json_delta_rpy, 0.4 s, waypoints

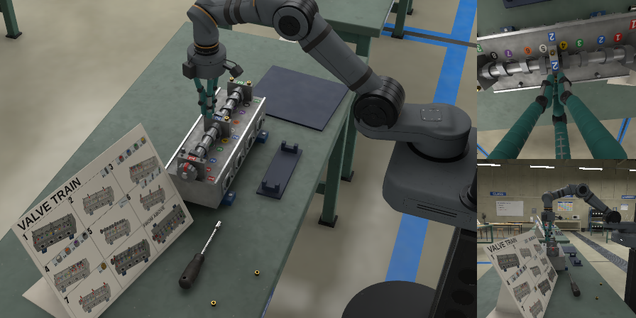R 667 24 174, 0 0 -100, -58 82 0, 8. Base. Camera 58 1404 1320, 27 -70 -66, -93 -36 1

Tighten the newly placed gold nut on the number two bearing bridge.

{"arm": {"rotation": {"roll": 0.1, "pitch": 0.2, "yaw": -53.2}, "grip": 0.00}, "base": {"forward": 0.0, "left": -0.3, "turn_left": 0.0}}
